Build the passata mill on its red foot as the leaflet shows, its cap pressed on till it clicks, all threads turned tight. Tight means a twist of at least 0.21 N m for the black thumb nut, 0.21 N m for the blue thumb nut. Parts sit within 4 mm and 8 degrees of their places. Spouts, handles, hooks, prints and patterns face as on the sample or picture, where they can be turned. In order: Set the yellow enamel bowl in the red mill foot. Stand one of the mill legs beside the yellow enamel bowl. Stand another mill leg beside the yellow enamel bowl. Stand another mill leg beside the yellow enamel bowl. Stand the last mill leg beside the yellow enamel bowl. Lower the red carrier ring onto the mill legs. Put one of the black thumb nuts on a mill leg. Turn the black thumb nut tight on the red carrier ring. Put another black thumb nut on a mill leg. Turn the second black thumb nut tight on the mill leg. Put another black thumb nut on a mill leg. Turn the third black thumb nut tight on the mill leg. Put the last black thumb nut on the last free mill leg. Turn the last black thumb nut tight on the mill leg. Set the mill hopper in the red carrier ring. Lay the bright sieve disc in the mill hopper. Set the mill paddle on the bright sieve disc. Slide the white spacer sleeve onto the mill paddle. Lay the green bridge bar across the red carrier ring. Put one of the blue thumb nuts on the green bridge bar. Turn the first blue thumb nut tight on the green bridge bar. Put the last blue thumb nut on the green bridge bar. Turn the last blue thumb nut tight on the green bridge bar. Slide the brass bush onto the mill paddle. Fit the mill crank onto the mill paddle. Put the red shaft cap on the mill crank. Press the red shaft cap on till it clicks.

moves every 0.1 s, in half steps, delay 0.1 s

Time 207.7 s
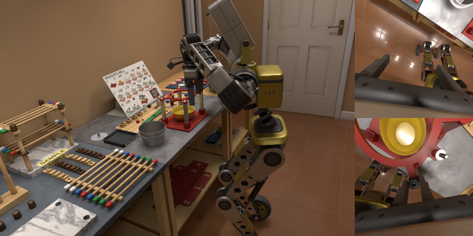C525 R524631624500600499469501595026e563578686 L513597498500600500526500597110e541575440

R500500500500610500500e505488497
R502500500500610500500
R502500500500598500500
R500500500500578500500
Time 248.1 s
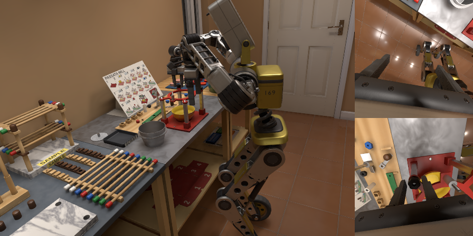C525 R492632643500600500591500458036e554571680 L513597498500600500526500597110e541575440

R501458506500492500500
R503458519500482500503
R506476546500472500500
R508498570500466500500
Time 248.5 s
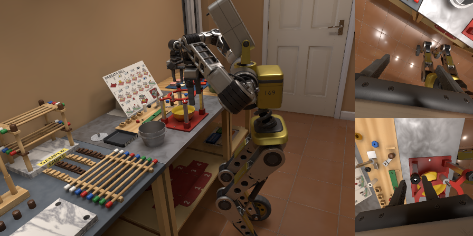C525 R492623646499600500595501467039e556569680 L513597497500600500526500597110e541575440

R510518589500464500500
R510532593500462500500e535530523
R510544579500464498500
R508548558502468500500
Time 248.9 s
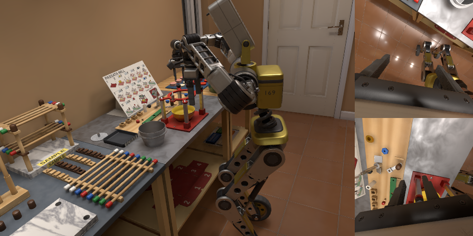C525 R494627663500600500600500491039e563575685 L513597498500600500526500597110e541576440

R504542533502476500500
R501530514500484500500
R499516504
hold
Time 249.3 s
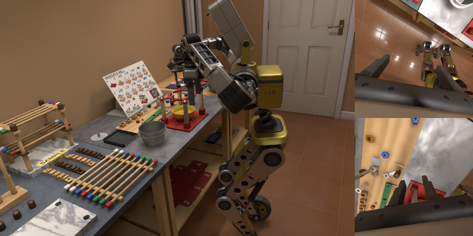C525 R495636672500600500599500511039e566580687 L513597498500600500526500597110e541576441

hold
B500500501
B500500509
B500500522
R498500498 L500500498 B500500537
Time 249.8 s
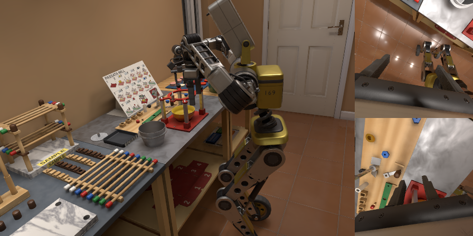C525 R495636672500600500599500511039e564580687 L513597497500600500525500597110e543576440

B500500551
R498500498 B500500561
R498500498500498500500 B500500567
L502500498 B500500569
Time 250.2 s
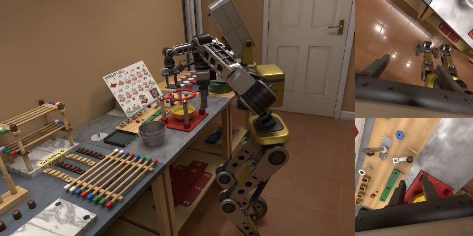C525 R478636656500600500596500526039e546580682 L524597487500600500510500599110e561576435

B500500567
L500500500 B500500561
B500500552
B500500540
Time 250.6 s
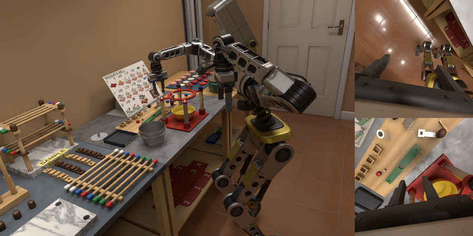C525 R462636634500600500590500544039e521580671 L538597476500600500492500600110e587576433

R502500502 L500500502 B500500525
B500500510
R501500504500502500500 L498500502
hold
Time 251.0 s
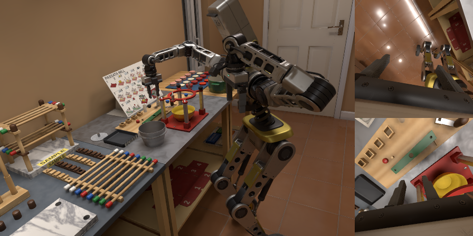C525 R455636621500600500584500554039e512580666 L548597472500600500481500598110e598576433

R500500500
hold
hold
R496506513500494500500
R490512531500484500500
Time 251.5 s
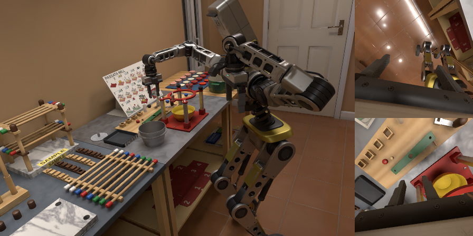C525 R456636622500600500585500553039e513580666 L547597472500600500481500598110e597576433

R480522553500472500500
R472530574500462500500e509532516
R467534590500454500500e508530514
R466536598500450500500
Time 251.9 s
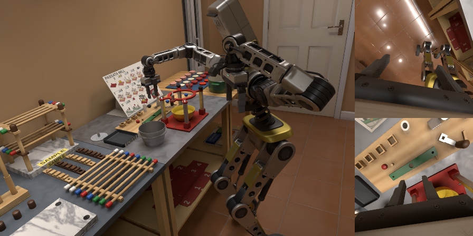C525 R451641633500600500573500569039e514585669 L547597472500600500481500598110e598576433

R466536598500448500500
R464538595500448500500
R465540593500448502500
R466544589502448502500
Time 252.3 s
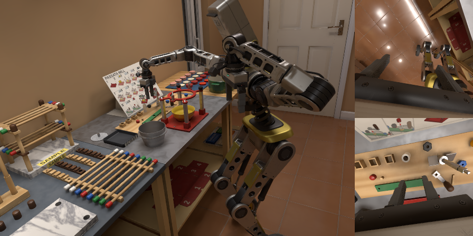C525 R444649654501600499541500591039e514589669 L547597472500600500481500598110e598576433

R472550574502450502500
R479554551500456502500
R487548526500472500500
R495536505502488500500
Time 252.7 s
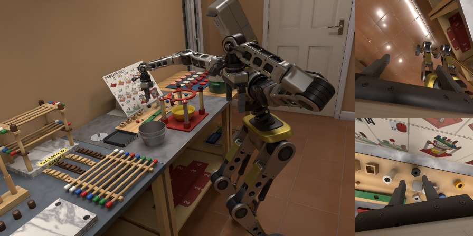C525 R438660671500600499506501600039e509594666 L547597472500600500481500598110e598576433

R500518498
hold
hold
hold
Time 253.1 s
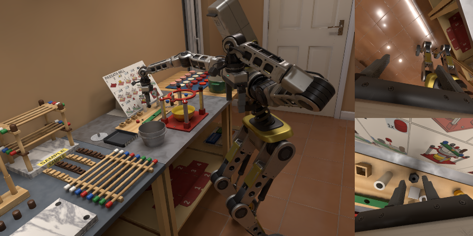C525 R437665671500600500500500600039e508595665 L547597472500600500481500598110e598576433

R500512500
R500526500500502500500
R500530500
R500528500500502500500
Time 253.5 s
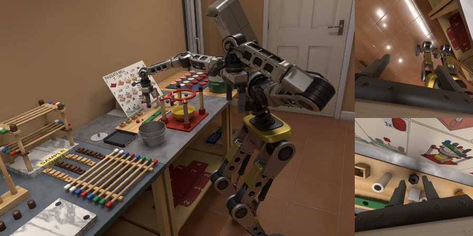C525 R437667672500600500501500600039e507596664 L547597472500600500481500598110e598576433

R500518500
R500508500
R500502500
hold
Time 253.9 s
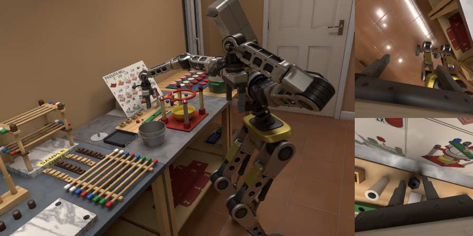C525 R437672671500600500502500600039e507598664 L547597472500600500481500598110e598576433

R500500500500500500461
hold
hold
hold
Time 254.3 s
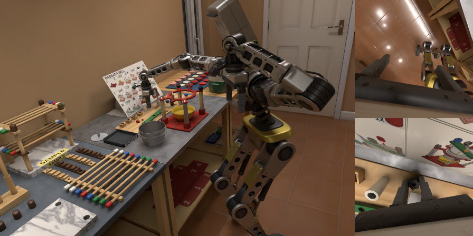C525 R437672671500600500502500600026e507598664 L547597472500600500481500598110e598576433

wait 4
R502500502
hold
hold
hold
